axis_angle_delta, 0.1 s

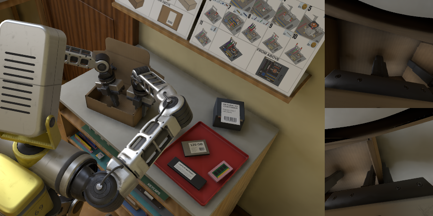R 500 -50 21, 0 0 -100, 7 -100 0, 18. L 492 73 15, 3 -26 -97, 7 -96 26, 0. Base. Camera -213 -483 929, 63 29 -72, 49 -87 7

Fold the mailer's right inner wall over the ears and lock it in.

right position: 0.1 -0.1 0.7; rotation: -0.16 -0.12 0.98 0.6; gripper: 0.9
left position: -0.1 0.2 -1.5; rotation: 0.88 0.47 -0.07 0.7
base: 0.0 0.0 0.0
